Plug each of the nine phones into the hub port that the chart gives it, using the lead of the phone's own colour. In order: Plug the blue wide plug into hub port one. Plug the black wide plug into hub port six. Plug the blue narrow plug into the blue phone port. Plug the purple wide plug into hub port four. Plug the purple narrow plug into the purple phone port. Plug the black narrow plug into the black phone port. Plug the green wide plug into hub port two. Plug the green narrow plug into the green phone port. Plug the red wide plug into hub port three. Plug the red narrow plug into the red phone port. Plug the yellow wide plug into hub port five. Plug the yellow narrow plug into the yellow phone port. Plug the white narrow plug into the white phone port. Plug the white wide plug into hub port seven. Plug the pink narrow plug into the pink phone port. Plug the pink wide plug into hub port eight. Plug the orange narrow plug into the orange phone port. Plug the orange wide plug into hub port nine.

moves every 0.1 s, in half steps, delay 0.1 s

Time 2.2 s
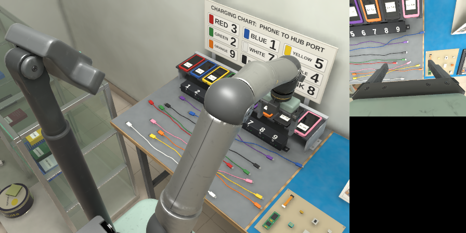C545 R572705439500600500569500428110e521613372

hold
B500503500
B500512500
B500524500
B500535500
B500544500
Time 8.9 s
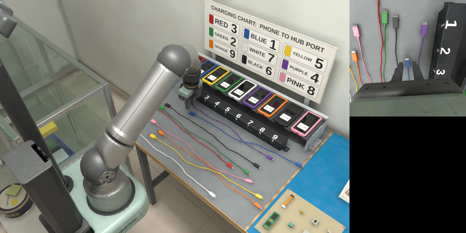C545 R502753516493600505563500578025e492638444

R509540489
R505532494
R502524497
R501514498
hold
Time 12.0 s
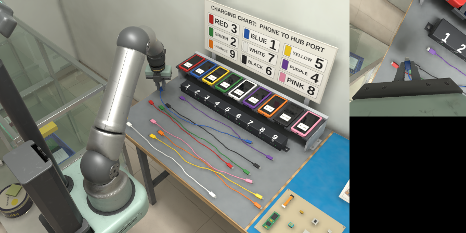C545 R471745540502600509598500479015e462633463

R537512475500546500500
R535514481500544500500
R535518491500542500500
R537526501500540500500
R545534514500534500500
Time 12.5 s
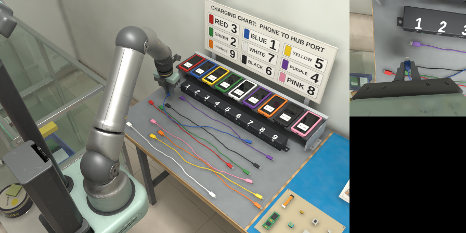C545 R480749536505600507580500441015e461632463

R554542529500524500500
R553538536500514500500
R541526532501506498500
R524512521
R510502510
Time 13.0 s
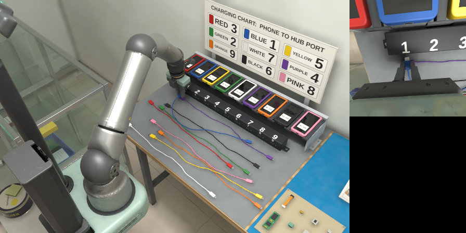C545 R493758543507600506570500428015e466644471

hold
hold
hold
R500500503
R502502504
R504502505
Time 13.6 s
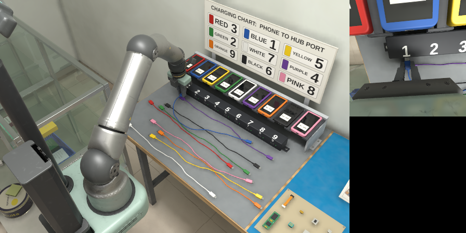C545 R494758544507600507570500428015e466645472

R508500506
R510500507
R507500508
R508500509
R511500511
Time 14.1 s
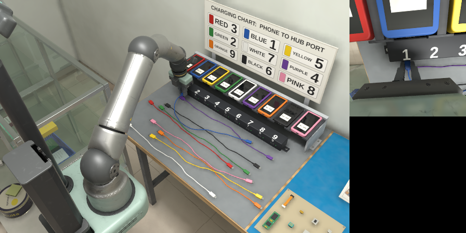C545 R495758545507600506570500428015e467647473

R513500515
R515500517
R518502519
R517500518
R502502501500500500500
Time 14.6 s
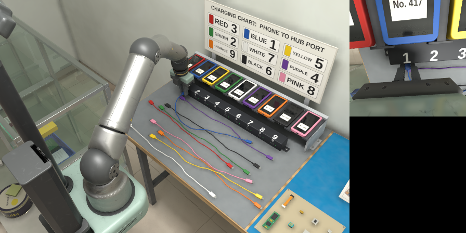C545 R496758546506600505569499428015e468649474

R502502501504500498500
hold
hold
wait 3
R500500500
R498500499501500498500
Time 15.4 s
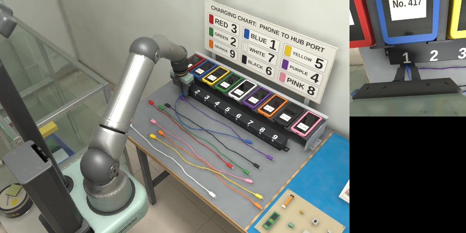C545 R496758546506600506569500428015e468648473

hold
hold
R498500499499500502510
R498500499499500502509
R498500499500500500500
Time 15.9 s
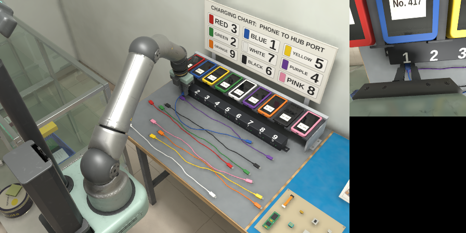C545 R496758546507600506570500428017e467648473

hold
R500496497
R495476494500496500500
R487454487500490500500
R481450483500472500500
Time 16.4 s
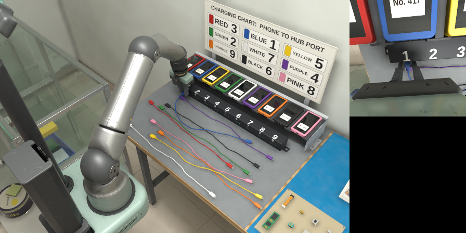C545 R495756546507600506570500429024e467646472

R480458480500454500500
R480468480499444502500
R480474480499442502500
R479480479500442500500
R477484477500444500500
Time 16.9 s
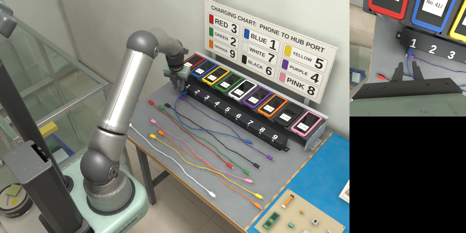C545 R490746541504600508591500459024e469636463

R477490477499444502500
R480494477499442502500
R478498476500442500500
R477504477500444500500
R479510479498442499500
